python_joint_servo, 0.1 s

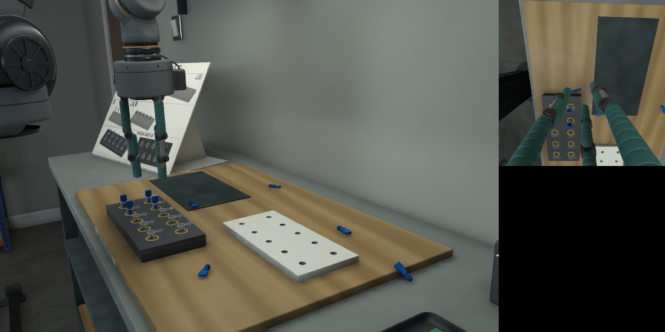R joints 0 -38 17 127 -7 39 71, 444 186 80, 1 5 -100, 72 69 4, 44. Torso joints 762. Base. Camera 223 -592 278, 47 85 -25, 87 -49 -4
arm.servo_j([0.006, -0.658, 0.298, 2.220, -0.116, 0.684, 1.231])
arm.gripper.move(0.044)
torso.move(0.762)
base.move(0.000, 0.000, 0.000)

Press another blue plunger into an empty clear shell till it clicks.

arm.servo_j([-0.033, -0.643, 0.354, 2.217, -0.166, 0.648, 1.346])
